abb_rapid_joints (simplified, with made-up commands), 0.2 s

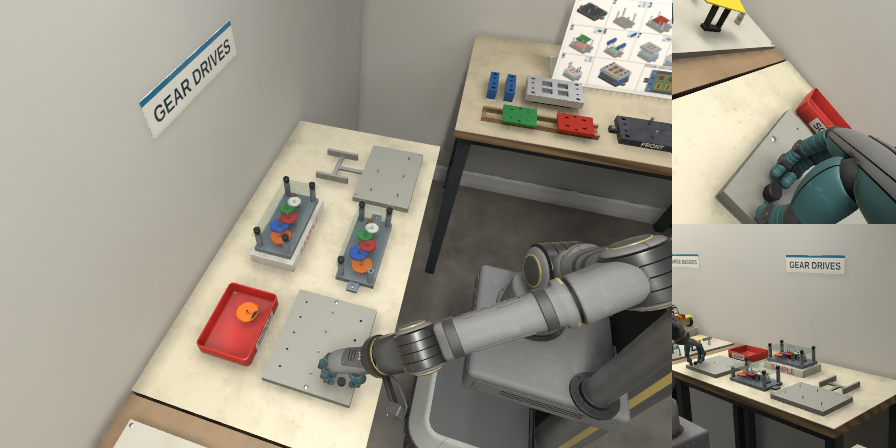R joints 68 -33 107 109 5 32 46, 403 309 29, 4 0 -100, 100 1 4, 25, tips 13 20 104, 20 59 106, 6 58 105. Torso joints 386. Base. Camera 317 586 791, 21 -62 -75, -95 -31 -1
MoveAbsJ [67.9,-33.4,106.9,109.2,5.5,31.8,45.6], v10, fine, tool0;
g_MoveTo 25.4;
Set_thumb [12.7,20.4,104.3];
Set_index [20.0,58.5,105.6];
Set_middle [5.6,58.4,105.2];
Set_torso [386.0];
Set_base [0.0,0.0,0.0];

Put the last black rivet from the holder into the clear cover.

g_MoveTo 18.8;
Set_thumb [12.7,24.9,104.4];
Set_index [20.0,53.5,105.7];
Set_middle [5.6,54.3,105.2];
